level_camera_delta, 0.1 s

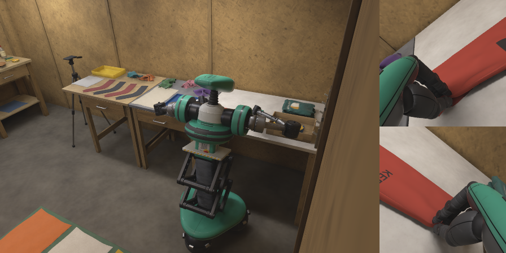R 456 1138 1896, 4 96 27, 40 -27 88, 0, tips 15 39 124, 22 49 125, 4 50 125, -12 47 122, -28 49 109. L 143 1138 2057, 19 96 20, -49 27 -83, 0, tips 15 -39 125, 20 -52 126, 5 -50 124, -12 -47 121, -28 -49 110. Base. Camera 1164, -3 53 85, 100 5 0

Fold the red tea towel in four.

R497499495497500501500t504531485i496481491m500493496r500500500l500500500 L496500495497500501500t504468484i500520491m500506496r500500500l500500500
